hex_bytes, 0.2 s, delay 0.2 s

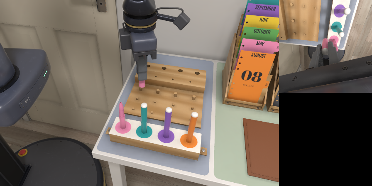R 0 336 430, 1 100 0, 16 0 -99, 15. Base. Camera 537, -1 69 73, 100 2 0

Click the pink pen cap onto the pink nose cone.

7088518657FE80F757FFF800800800
